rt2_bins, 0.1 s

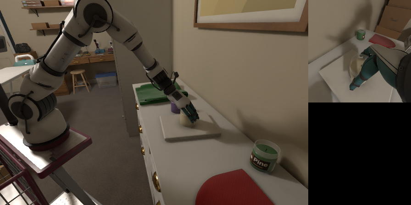R 724 -569 83, 37 -21 -91, -50 -86 0, 96, tips 15 -11 124, 21 104 125, 3 103 125, -13 104 122. Camera 74 -806 497, 73 50 -46, 54 -84 -5

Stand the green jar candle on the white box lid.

0 125 126 138 128 128 128 0 128 128 128 128 128 128 128 128 128 128 128 128
